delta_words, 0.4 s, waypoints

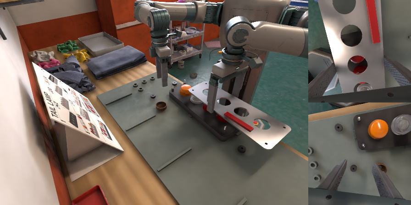R 8 432 714, 1 100 0, 27 -1 -96, 68. L 232 433 528, 0 100 0, -84 0 -53, 122. Base. Camera 546, -4 62 78, 100 7 0

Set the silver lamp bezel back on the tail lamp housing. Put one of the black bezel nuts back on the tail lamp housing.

R left 65 down 1 away 31 ccw 34 L left 57 down 4 away 85 tipaway 0 close 10 B500500500
